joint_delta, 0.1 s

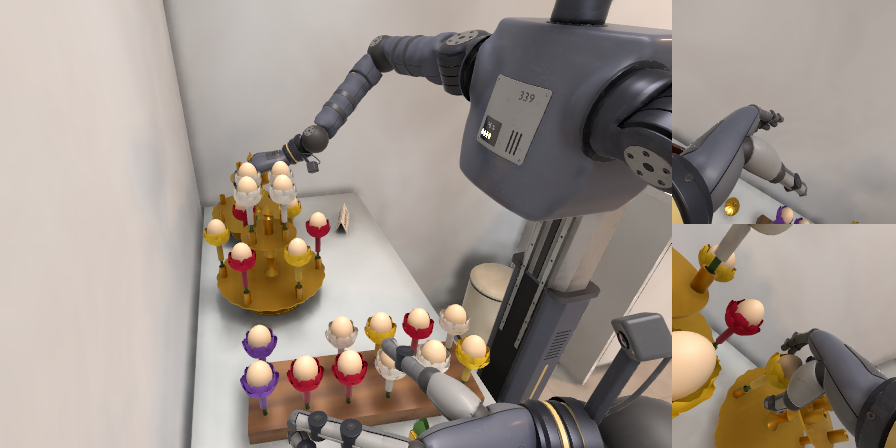R joints 65 83 -106 107 -17 -32 97, 507 -459 199, 36 -19 -91, 93 7 35, 78, tips 15 0 124, 24 93 125, 6 93 125, -10 42 65, -21 40 59. L joints -40 62 24 124 51 0 90, 479 322 407, 54 -83 -16, -84 -53 -10, 96, tips 15 12 123, 21 -106 124, 4 -106 125, -13 -107 122, -28 -104 102. Torso joints 824. Base. Camera 554 507 691, -24 -81 -53, -96 26 3

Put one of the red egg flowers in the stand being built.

R518519508522546503452499t500500500i500500500m500501500r500499501l500500501 L498500502500500501500500 B500500500
